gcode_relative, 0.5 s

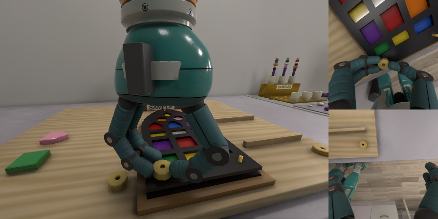R 360 -339 932, 0 1 -100, 27 -96 -1, 126, tips 0 -94 133, 12 93 134, -12 93 134. L 312 14 863, 0 -1 -100, -32 -95 1, 15, tips 0 18 129, 12 -14 130, -12 -14 130. Base. Camera 192 5 981, 95 5 -31, 6 -100 0

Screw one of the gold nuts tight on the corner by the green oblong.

T2 G91 G1 X0.3 Y-0.3 Z-0.1 A0.5 B-0.5 C-60.0 S0.2
